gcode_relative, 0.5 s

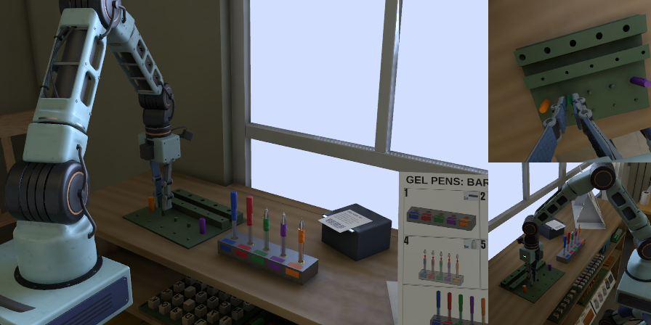R 487 167 50, 1 0 -100, -15 -99 0, 13. Camera -509 -759 644, 78 52 -34, 56 -83 -1

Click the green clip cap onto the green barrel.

G91 G1 X-11.8 Y-77.5 Z63.7 A0.0 B0.0 C0.0 S0.0
